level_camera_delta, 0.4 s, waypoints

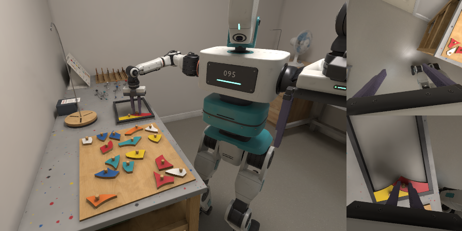R -239 534 1090, 0 100 0, 100 0 -3, 26. L 296 263 328, 0 100 0, -78 0 63, 128. Base. Camera 573, -1 46 89, 100 2 0

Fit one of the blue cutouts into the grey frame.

R500488500500500499500 L500500500 B500500500
